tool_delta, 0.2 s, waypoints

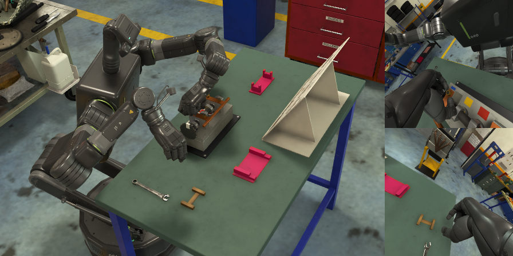R -127 1067 1064, 0 100 0, 73 0 -68, 10, tips 15 29 125, 15 65 126, 6 44 74, -10 40 66, -21 39 59. L -79 1146 1363, 0 100 1, 89 0 46, 12, tips 18 -28 106, 17 -66 108, 7 -44 74, -10 -41 65, -22 -40 59. Camera 2119, -5 67 74, 100 7 0

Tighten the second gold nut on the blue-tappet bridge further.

R500500500t500499500i500500500m500500500r500500500l501500499 L500501499501500419500t500500500i500500500m500500500r500500500l500500500
